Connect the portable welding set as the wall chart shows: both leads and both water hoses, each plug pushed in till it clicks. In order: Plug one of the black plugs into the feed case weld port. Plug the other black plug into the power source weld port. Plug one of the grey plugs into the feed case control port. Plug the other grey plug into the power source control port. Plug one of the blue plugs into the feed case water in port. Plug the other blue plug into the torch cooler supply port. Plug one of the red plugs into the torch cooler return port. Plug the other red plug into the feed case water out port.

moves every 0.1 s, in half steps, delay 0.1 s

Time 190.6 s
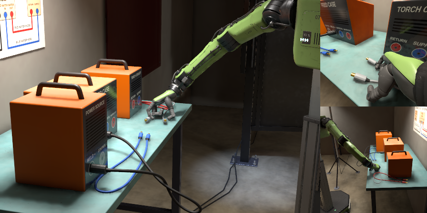C516 R503647723500586449400501503034t515512611i515581612m506543574r490540566e573558721

R510482498494494495500t501507499i500496500
R512482495494494492500t500504498i500496498m500500499r500500499
R512484492495494490500t499498500i500497500m500500501r500500501
R512490492495496490500t500499500m500500501r500500501
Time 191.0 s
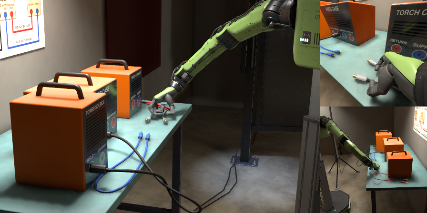C516 R505643723505584446400505499018t517524606i517571608m506543574r490540565e572555722

R510494492497498492500t501500500i500498500
Rt501510497i502490496m500500497r500500498
Rt500502500i500499500m500501500r500500499
R501500499t500500501m500500501r500500501
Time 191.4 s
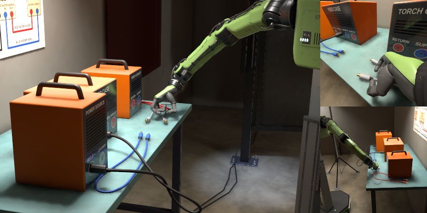C516 R507642722511582444401511497010t517528605i518563606m506543573r490540565e571553722

Ri499505502r500500501
hold
hold
R501512490500498508500
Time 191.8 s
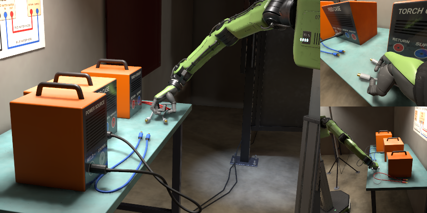C516 R507642722511582444401511497015t517526606i517568608m506543575r490540566e571553722

R500526482501498514500
R502536483502502515500
R501534490505504512500
R500522497505504507500
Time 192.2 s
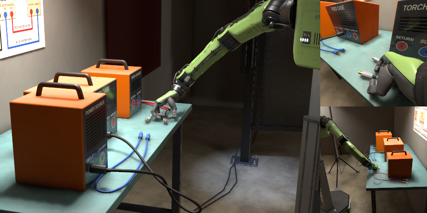C516 R507648719503584446400501497015t517526606i517568608m506543575r490540566e574559721

R499508499
hold
hold
Rt500505500i500495500
hold
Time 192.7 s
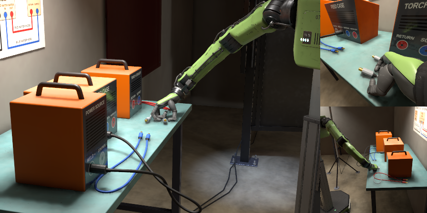C516 R507649719501585447400500498015t518526606i517568608m506543575r490540565e575560721

Ri501495500
Ri501495500
Ri501495500
Rt499502500i500495500
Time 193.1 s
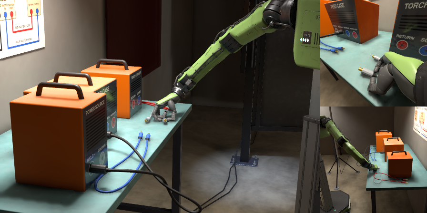C516 R507649719501585447400500498006t518531606i518561608m506543574r490540565e575560721

Rt499503500i500495500
Rt499504500i500495500
Rt500501500i500498500
Rt500504498i501496498m500500499
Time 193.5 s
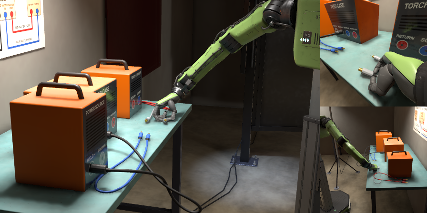C516 R507649719501585447400500498002t518533607i518557608m506543574r490540565e575560721

Rt501509495i502491495m500500497r500500497
Rt501513493i502488493m500500497
Rt501512494i502489494m500500497r500500497
Rm500500497r500500497
